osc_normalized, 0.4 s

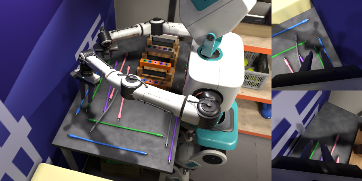R 629 -268 74, 17 -43 -88, -93 -36 -1, 36. L 627 83 74, 7 24 -97, 96 -29 0, 36. Base. Camera 175 808 1120, 16 -62 -77, -97 -24 0

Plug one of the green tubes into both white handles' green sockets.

[-0.003, -0.014, -0.006, 0.000, 0.000, 0.000, 0.44, -0.001, -0.002, 0.001, -0.002, -0.002, -0.005, 0.43, 0.000, 0.000, 0.000]
